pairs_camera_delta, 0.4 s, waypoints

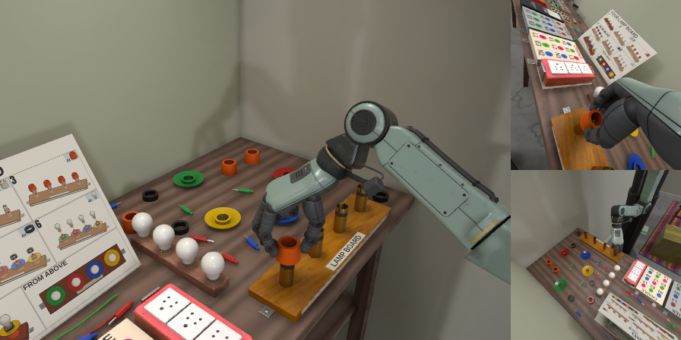R 62 137 759, -1 88 48, -100 -1 0, 37, tips 21 28 148, 31 84 150, 8 85 150, -13 51 68. Base. Camera 1447, 1 -88 -48

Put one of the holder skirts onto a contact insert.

position x=+0 y=+5 z=+3 grip=-15 thumb thumb_x=+2 thumb_y=+15 thumb_z=-3 index index_x=-1 index_y=-9 index_z=-2 middle middle_x=+0 middle_y=-6 middle_z=-2 ring ring_x=+0 ring_y=-1 ring_z=+0 | base forward=+0 left=+0 turn_left=+0.0
